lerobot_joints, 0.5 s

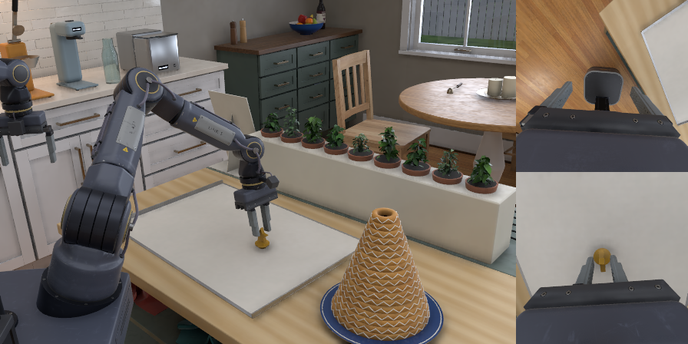R joints 0 55 -71 88 36 52 75, 376 -539 58, -14 -10 -98, -61 79 0, 30. L joints -34 28 -6 88 -15 74 34, 443 49 275, 0 0 -100, 0 -100 0, 110. Torso joints 504. Base. Camera -877 -462 728, 93 -5 -37, -8 -100 -4
{"right_j1.pos": -0.3, "right_j2.pos": 55.4, "right_j3.pos": -70.6, "right_j4.pos": 88.4, "right_j5.pos": 36.4, "right_j6.pos": 52.3, "right_j7.pos": 74.7, "right_grip.pos": 27, "left_j1.pos": -34.2, "left_j2.pos": 28.4, "left_j3.pos": -6.1, "left_j4.pos": 88.1, "left_j5.pos": -15.3, "left_j6.pos": 74.1, "left_j7.pos": 34.2, "left_grip.pos": 100, "t1.pos": 503.6, "forward.pos": 0.0, "left.pos": 0.0, "turn_left.pos": 0.0}

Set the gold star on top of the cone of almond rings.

{"right_j1.pos": 1.3, "right_j2.pos": 56.9, "right_j3.pos": -68.7, "right_j4.pos": 88.4, "right_j5.pos": 37.6, "right_j6.pos": 50.3, "right_j7.pos": 74.3, "right_grip.pos": 27, "left_j1.pos": -34.2, "left_j2.pos": 28.4, "left_j3.pos": -6.1, "left_j4.pos": 88.1, "left_j5.pos": -15.3, "left_j6.pos": 74.1, "left_j7.pos": 34.2, "left_grip.pos": 100, "t1.pos": 503.7, "forward.pos": 0.0, "left.pos": 0.0, "turn_left.pos": 0.0}
